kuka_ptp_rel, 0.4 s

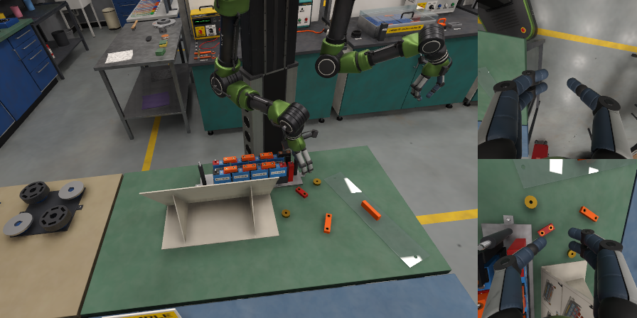R joints -12 -23 119 20 -109 24, 329 -121 144, 37 15 -92, 91 -23 33, 33, tips 0 -26 146, 12 25 147, -12 25 146. L joints 33 -12 130 -24 -86 -146, 338 441 266, 0 0 -100, 31 95 0, 29, tips 0 24 145, 12 -22 146, -12 -22 146. Torso joints 813. Base. Camera 862 -603 859, -67 28 -69, 45 89 -7

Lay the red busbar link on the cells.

R: PTP_REL {A1 1.92, A2 3.30, A3 -5.03, A4 6.99, A5 0.21, A6 15.02}
R: GRIP(33.1)
